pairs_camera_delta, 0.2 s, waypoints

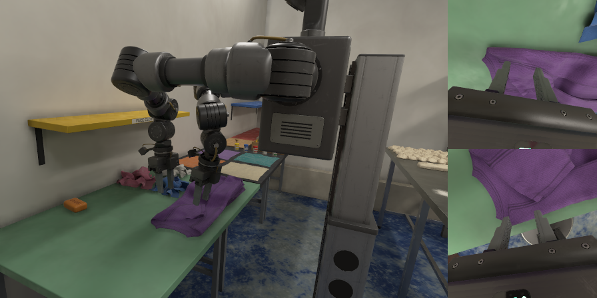R -76 167 867, -21 93 31, 51 -17 84, 42. L -212 140 945, 2 98 19, 51 -17 84, 42. Base. Camera 467, 6 -97 -23

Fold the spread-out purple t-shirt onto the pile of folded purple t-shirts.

R: position x=+0 y=+0 z=+0 | L: position x=+0 y=+0 z=+0 | base forward=+0 left=+0 turn_left=+5.2
